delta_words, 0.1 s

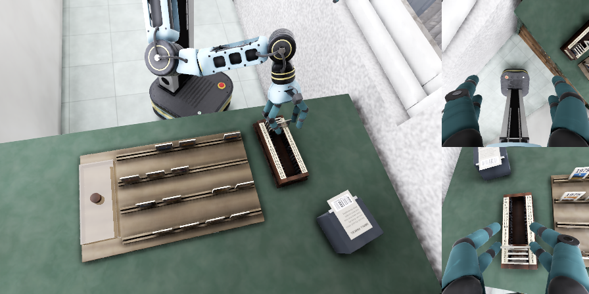R 248 630 349, 27 81 -52, -95 13 -29, 46, tips 19 -31 131, 19 31 131, -19 31 131, -19 -32 131. L 362 423 679, 0 100 0, -54 0 -84, 112, tips 19 66 131, 19 -66 131, -19 -66 131, -19 66 131. Base. Camera 759, 9 92 39, 100 -10 0

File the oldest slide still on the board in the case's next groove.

R right 1 down 3 away 1 tipaway 0 open 1t500500501i500500500m500497499r500505500 L right 0 tipaway 0 B500500500
